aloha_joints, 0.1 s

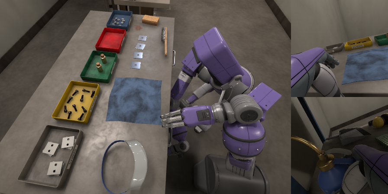R joints 90 -5 -82 64 -20 -86 166, 671 95 99, 75 32 -58, 39 -92 0, 69, tips 15 7 124, 21 91 125, 4 90 125, -13 86 122. L joints 133 24 -29 112 66 -100 53, 567 23 617, 20 -44 -87, -89 30 -35, 96, tips 15 12 123, 21 -106 124, 4 -106 125, -13 -107 122. Torso joints 60. Camera 791 118 1106, -32 -41 -85, -80 60 1
[2.327, 0.424, -0.500, 1.951, 1.150, -1.743, 0.927, 1.00, 0.015, 0.012, 0.123, 0.021, -0.106, 0.124, 0.004, -0.106, 0.125, -0.013, -0.107, 0.122, 1.569, -0.096, -1.435, 1.123, -0.351, -1.495, 2.892, 0.72, 0.015, 0.007, 0.124, 0.021, 0.091, 0.125, 0.004, 0.090, 0.125, -0.013, 0.086, 0.122, 0.060]

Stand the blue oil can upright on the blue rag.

[2.327, 0.423, -0.500, 1.953, 1.149, -1.744, 0.929, 1.00, 0.015, 0.012, 0.123, 0.021, -0.106, 0.124, 0.004, -0.106, 0.125, -0.013, -0.107, 0.122, 1.515, -0.046, -1.458, 1.363, -0.396, -1.617, 2.823, 0.56, 0.018, 0.044, 0.117, 0.021, 0.069, 0.124, 0.004, 0.078, 0.124, -0.012, 0.081, 0.122, 0.060]
